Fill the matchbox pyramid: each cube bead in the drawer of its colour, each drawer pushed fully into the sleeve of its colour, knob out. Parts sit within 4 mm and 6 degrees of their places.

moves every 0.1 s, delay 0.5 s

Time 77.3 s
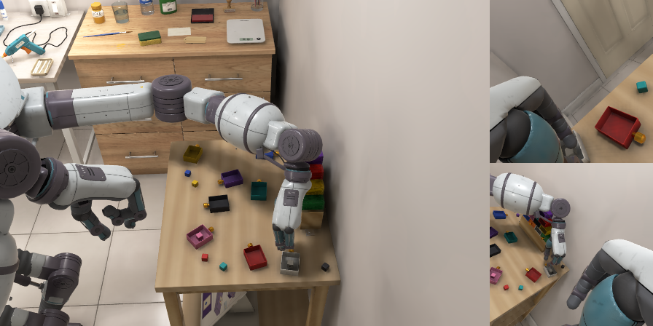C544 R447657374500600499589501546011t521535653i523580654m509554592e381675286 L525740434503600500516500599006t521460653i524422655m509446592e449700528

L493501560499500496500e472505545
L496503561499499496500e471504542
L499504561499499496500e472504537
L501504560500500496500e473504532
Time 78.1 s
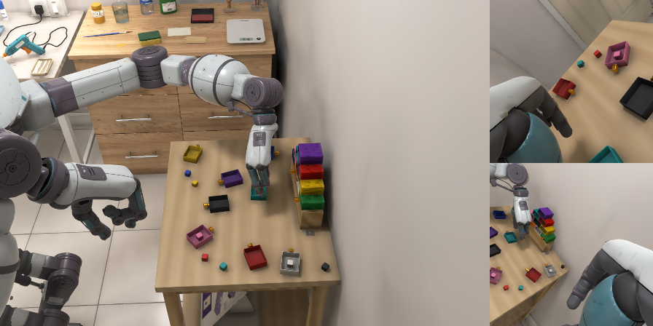C544 R447657375500600499589501546011t521535653i523580654m509554592e381675286 L514738483518598497514501599036t521481653i522403655m509446593e426703575

L508508550500500496500
L506506536500500497500
L504504523
L502501510501499499500
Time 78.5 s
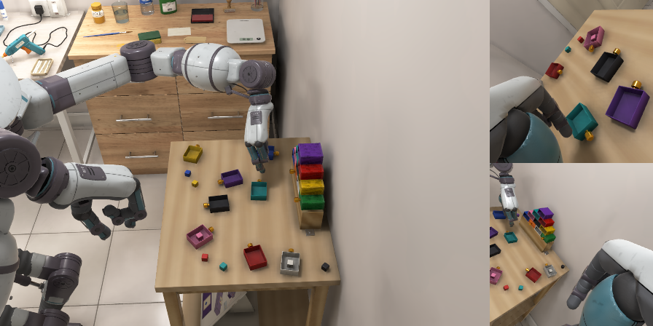C544 R447657375500600499589501546011t521535653i523580654m509554592e381674286 L515740508525597496514500599036t521481653i522403655m509446593e415705587

hold
hold
hold
L499505500
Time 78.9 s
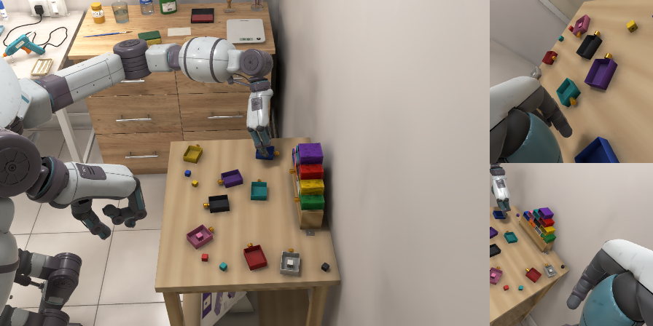C544 R447657375500600499589501546011t521535653i523580654m509554592e381674286 L518743526530595495514501599036t521481653i522403655m509446593e407707594

L498509500
L497514500
L497515500t500497500i500502500
L498515500t500493500i500505500
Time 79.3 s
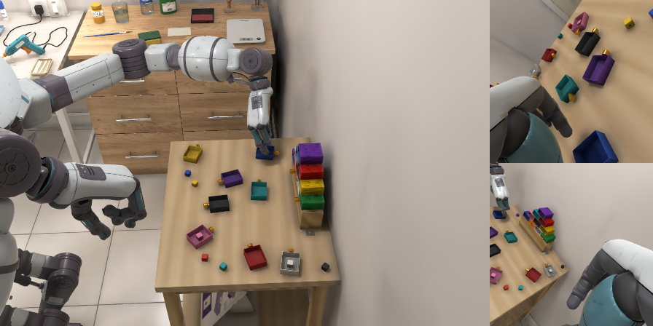C544 R447657375500600499589501546011t521535653i523580654m509554592e381674286 L518743528531595496513500599036t521481653i522403655m509446593e406707594

L499510500i500506500e499501501
L500506500t500495500i500506500e499498501
Lt500498499
Lt501495499i501506499m500500498
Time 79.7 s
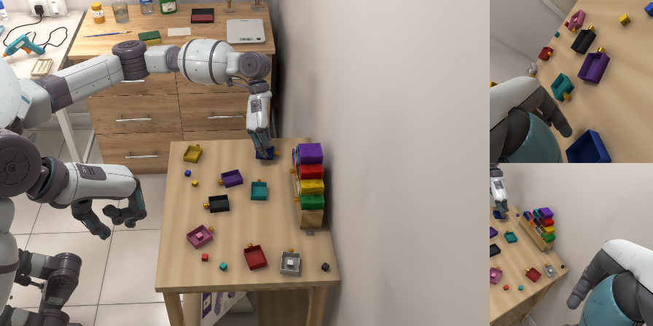C544 R447657375500600499589501546011t521535653i523580654m509554592e381674286 L517747528531595496513500599036t521481653i522403655m509446593e406709595

Lt501491498i501509498m500501496
Li501509498
Lt500491499i501509499m500500496
Lm500500496
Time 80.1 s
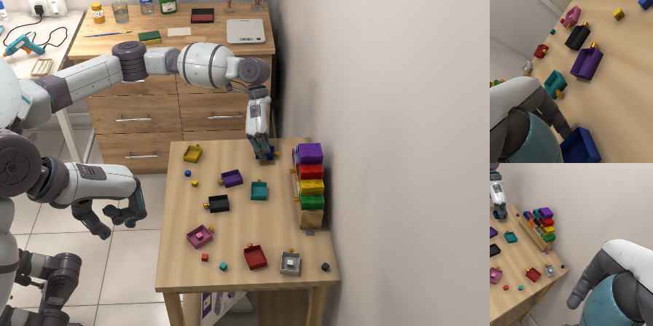C544 R447657375500600499589501546011t521535653i523580654m509554592e381674286 L517751528531595496513500599026t521474653i522409655m509446593e405710595

Lm500500496
L500499500t501493499i501507499m500500496
L500495500t501495499i501505499m500500496
L500489500500501500500t500496499i500504499
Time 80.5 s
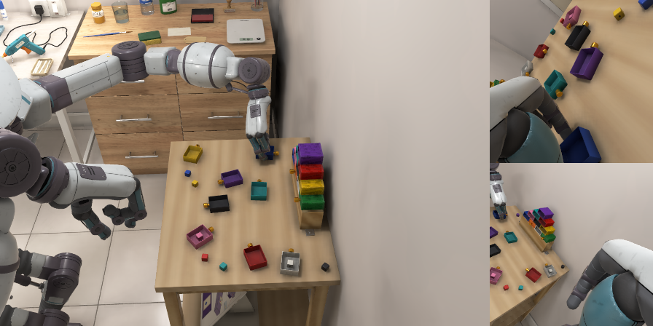C544 R447657375500600499589501546011t521535653i523580654m509554592e381674286 L517751528531595496513500599023t522473653i522411654m509446589e405710595

L499482499500503500500t500497500i500502500m500499499
L499478498500507500500i500503500m500499501
L498483496500513500500t501494499i501506499m500499501
L498492494500520501500i501506499m500499499
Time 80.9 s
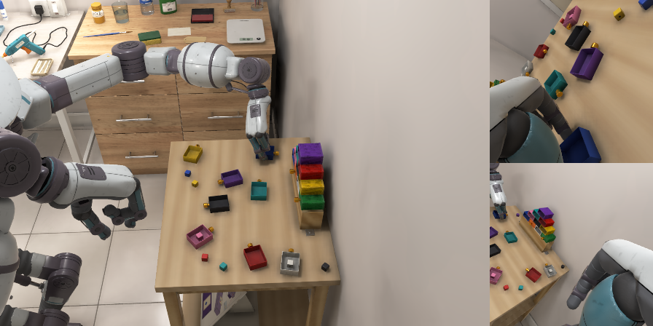C544 R447657375500600499589501546011t521535653i523580654m509554592e381674286 L517751528531595496513500599024t521473653i522411655m509446584e405710595

L498497492500526501500t500495499m500500499e522497480
L498498492500530500500m500500501e526495476
L497499491501532500500e527496473
L497501490501532501500e528497470
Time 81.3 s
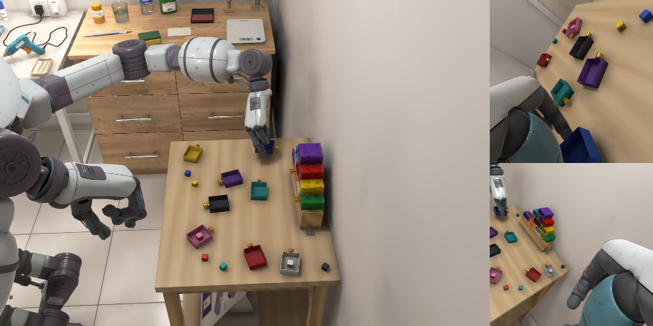C544 R447657375500600499589501546011t521535653i523580654m509554592e381674286 L517744528531595494518500598025t521473653i522410655m509445582e406708594

L497503490501531501500e527496470
L498504490501530500500e524496471
L498509492501524500500e518497477
L498514494501517501500e513498483
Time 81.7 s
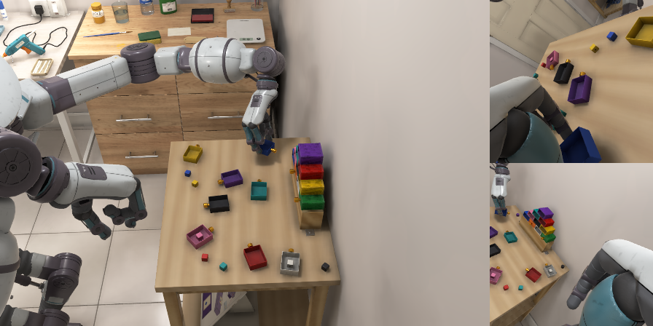C544 R447657375500600499589501546011t521535653i523580654m509554592e381674286 L515742524526595482556500583025t521473653i522411655m509445582e415707587

L499515498501510501500e505495492
L500513499501504500500e503496497
L500507500
hold
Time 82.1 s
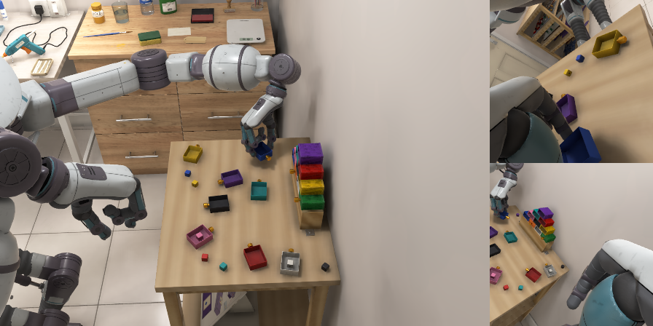C544 R447657375500600499589501546011t521535653i523580654m509554592e381674286 L514743520516595472586500551025t521473653i522411655m509445583e425706576

hold
L500503500
L500506500t500496500i500504500
L500507500499500501500t500499500i500501500
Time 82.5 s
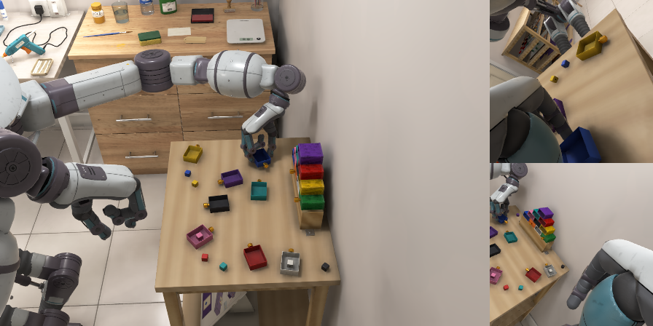C544 R447657375500600499589501546011t521535653i523580654m509554592e381674286 L513749519512595471592500540025t521473653i522411655m509445583e429704572

L501505500t500501500i500499500
L501503500
Lt500501500i500499500
Lt500501500
Lt500503500i500497500
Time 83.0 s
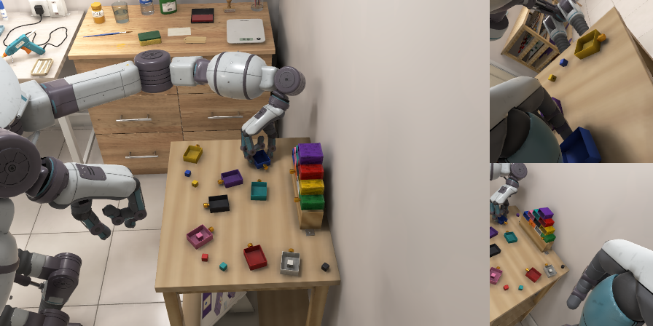C544 R447657375500600499589501546011t521535653i523580654m509554592e381674286 L513750519512595472592500540025t521473653i522411655m509445583e429705572

Lt500506500i499493500m500500503
Li499494500m500501506
Lm500500507
Li500500499m500500506
hold
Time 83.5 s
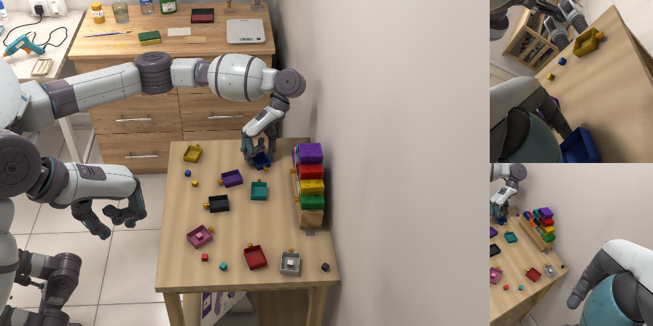C544 R447657375500600499589501546011t521535653i523580654m509554592e381674286 L513751519512595471592501540028t521475653i522409655m509445583e429706571

hold
L500493500
L499485500
L496476499500501500500
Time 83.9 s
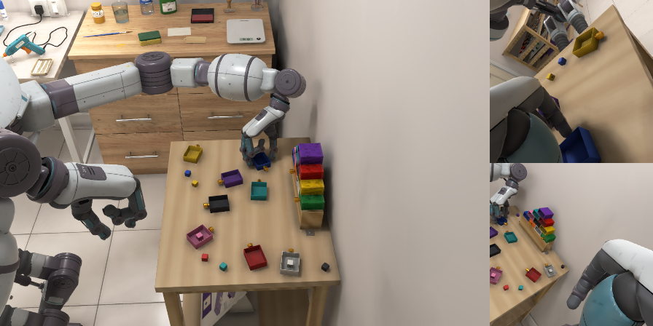C544 R447657375500600499589501546011t521535653i523580654m509554592e381674286 L513752519512595471592501540036t521480653i521403655m509446589e429706571

L491472498501503500500t500498500i500501500m500500501e500485503
L480479494503507501500t500494500i500505500e496478508
L468490491506512502500t500491500i501508501e491474512
L456497488507516502500t500489500i501510501e490474514
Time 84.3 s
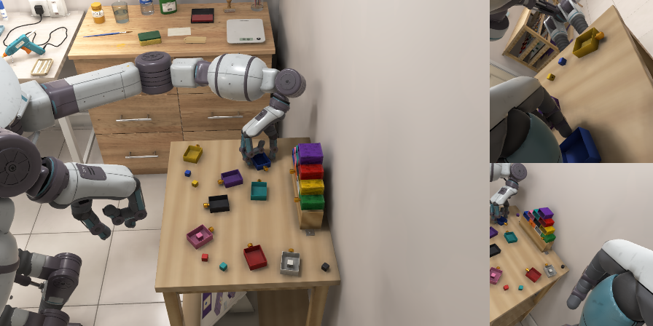C544 R447657375500600499589501546011t521535653i523580654m509554592e381674286 L513751519512595471592501540036t521481653i521404654m509445592e429706571

L448498486508519502500t500489500i501511500e487473515
L444500485509520502500t500499499i500503499e488470512
L443502485509520502500t501495499i501507499m500500497e490472509
L443505485509520501500t500499500i500503500m499500500e491471506
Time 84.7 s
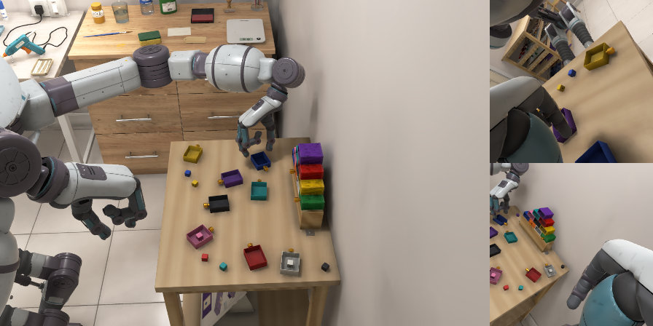C544 R447657375500600499589501546011t521535653i523580654m509554592e381674286 L511741518511595471593500537035t521480653i521404654m509445593e428699573

L444507485509519501500e493469502
L450505486508517500500t500502500i500499500e496471498
L457506489507515500500t500497499i500504499m500500499e498483497
L470505492504511500500t500499500i500500501m501500500e500491497
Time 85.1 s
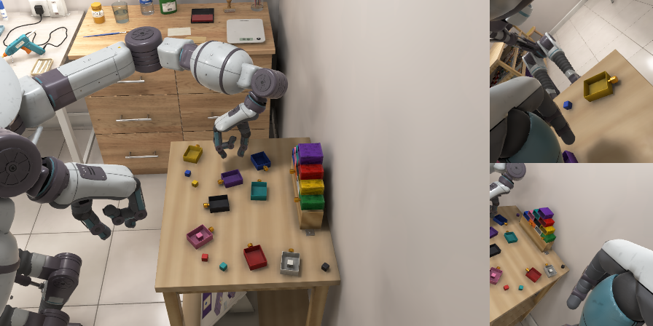C544 R447657375500600499589501546011t521535653i523580654m509554592e381674286 L488740512503598482599499510016t521468653i523417655m509445593e422688579

L482504495502507501500i500499500
L492501498501503501500t500496500i500503499m500500499
Lt500499501i500499500m500500501
hold
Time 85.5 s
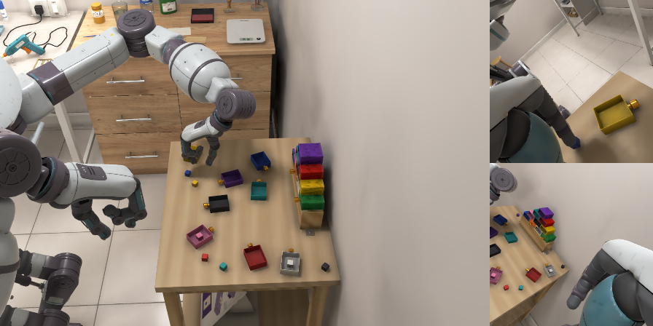C544 R447657375499600499589501546011t521535653i523580654m509554592e381675286 L465742506500600495599499483014t521467653i523419655m508445593e419675581

Li500498501m500500501
L500501500
L501505501
L502509502
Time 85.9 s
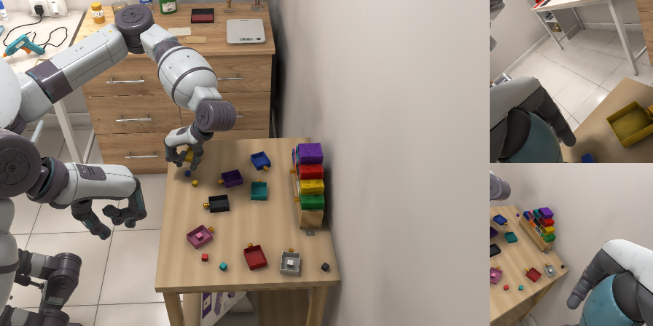C544 R447657375500600499589501546011t521535653i523580654m509554592e381674286 L456744504500600500596500472011t522465653i523421654m509445592e419673580

L502513503500501500500
L501515503t500496500i500503500
L500514501t500493500i500506500
L500511500500500499500t500493500i501506500
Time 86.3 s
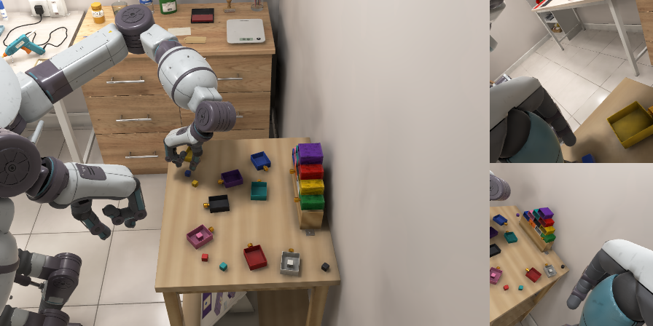C544 R447657375500600499589501546011t521535653i523580654m509554592e381674286 L456744504500600500596500472012t521465654i523419655m509446593e419673580

L500506500t500493500i501506500
Lt500497499i500503499
Lt501494498i501507498m500500496
hold
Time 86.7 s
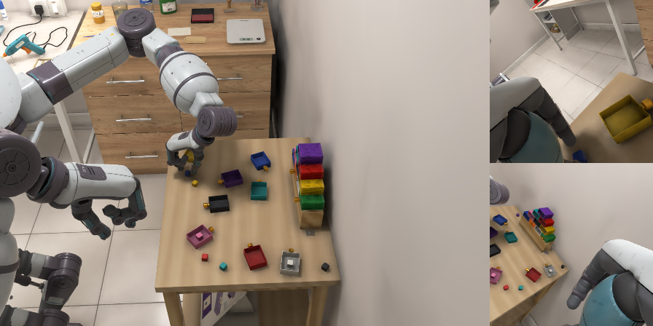C544 R447657375500600499589501546011t521535653i523580654m509554592e381674286 L456750505499600500596500471009t521463654i523421655m509446593e419676581

Lt501492498i501507498m500500496
Lm500500496
Lm500500496
hold
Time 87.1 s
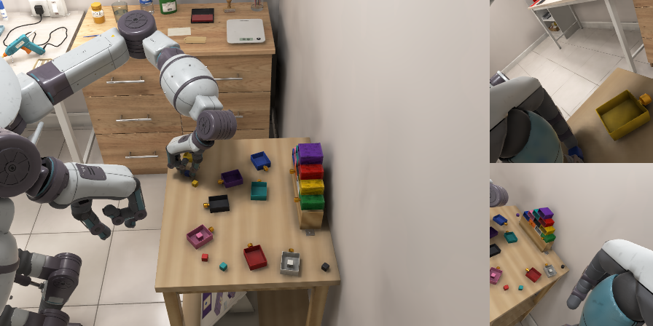C544 R447657375500600499589501546011t521535653i523580654m509554592e381674286 L456752505500600500596500471002t521458654i524425655m509446593e419678581

L500499500m500500496
L500493500e500493498
L501486500500499500500m500500496
L503480500500495500500
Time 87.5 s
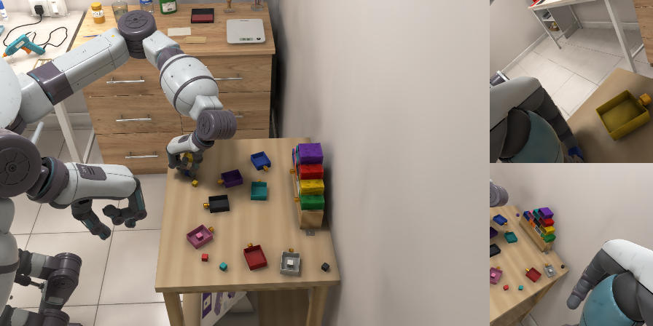C544 R447657375500600499589501546011t521535653i523580654m509554592e381674286 L456752505500600500596500471002t521458654i524426655m509445587e419678581

L506480502500490500500
L513485503500482500500e495495504
L519493504500474500500e495497504
L522497505500468501500e495502506
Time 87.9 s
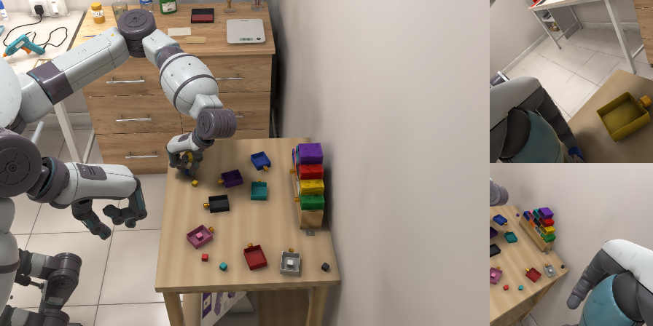C544 R447657375500600499589501546011t521535653i523580654m509554592e381674286 L457750505500600500596500471002t521458654i524426655m509445583e419677581

L524498506500465500500e492503509
L525497506499464499500e490502511
L524498506499464499500e489503512
L524498506499465500500e487502513
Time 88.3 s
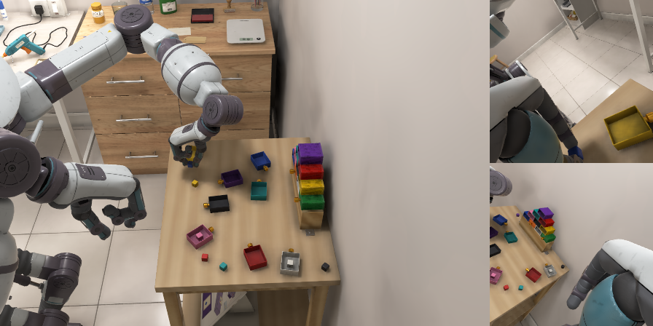C544 R447657375500600499589501546011t521535653i523580654m509554592e381674286 L460743506500600500600500491002t521458654i524426655m509445581e418674582

L524499506500465500500e487503513
L524500505500464499500e487503513
L524500505500464499500e485502514
L524500506499464499500e484500514
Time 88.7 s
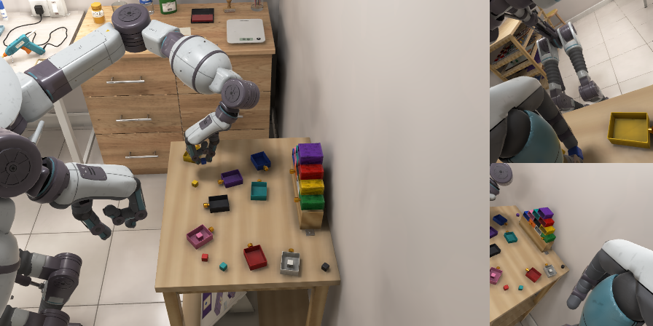C544 R447657375500600499589501546011t521535653i523580654m509554592e381675286 L471742508500600501591500541002t521458654i524426655m509445581e415674585

L524500506499464499500e483499514
L524501506500464498500e483496513
L524502505500464498500e484496512
L524501505499464498500e485493510
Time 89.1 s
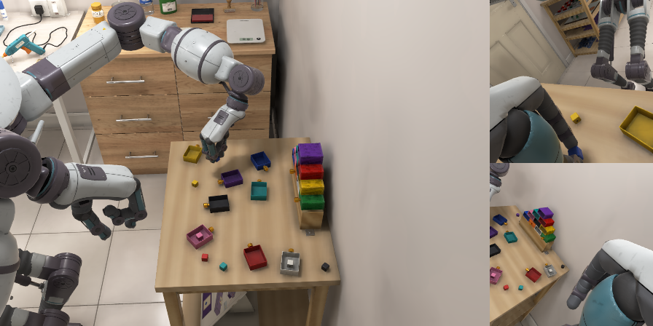C544 R447657375500600499589501546011t521535653i523580654m509554592e381675286 L481741511499600501558500581002t521458654i524426655m509445581e410675589

L523502505499464498500e485499511
L523503506500464499500e488501509
L524503505500465499500e491502507
L524503505500465498500e493500505
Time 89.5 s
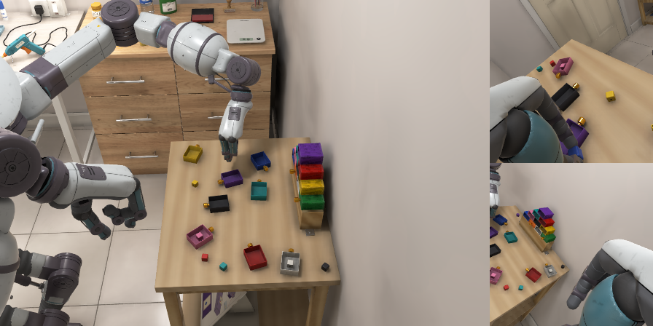C544 R447657375500600499589501546011t521535653i523580654m509554592e381675286 L490741513498600501516499599002t521458654i524426655m509445581e404674594

L523503505501465498500e496501503
L521502504501469498500
L518503503500474498500e502498498
L512501501500482498500e503500498
